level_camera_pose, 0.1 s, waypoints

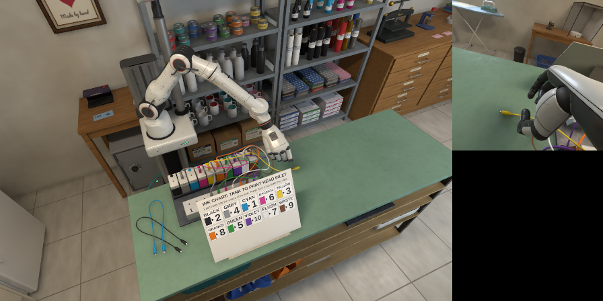R 248 983 872, 38 92 8, 21 0 -98, 17, tips 24 40 154, 24 94 156, 9 62 105, -14 57 94, -31 56 85. Base. Camera 1960, -5 73 69, 100 7 0
R562746468538592508521500402017t500500500i500500500m500500500r500500500l500500500 B500500500

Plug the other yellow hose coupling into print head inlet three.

R564761468537592509523500403017t500499500l501499500
